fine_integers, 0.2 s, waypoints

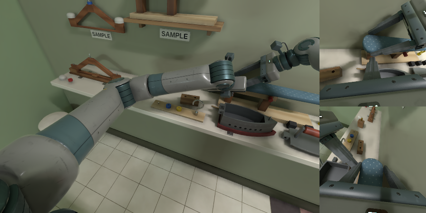R 829 -50 956, 15 71 -69, 98 0 21, 85. L 763 -44 928, 70 -26 -66, -6 -95 30, 0. Base. Camera 133 33 1323, 70 30 -65, 39 -92 0
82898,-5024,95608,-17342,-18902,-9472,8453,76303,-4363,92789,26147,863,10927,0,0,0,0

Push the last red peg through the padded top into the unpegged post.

82482,-4953,94439,-17526,-18751,-8804,7454,78261,-4460,92796,26131,859,10946,0,-6,-2,3
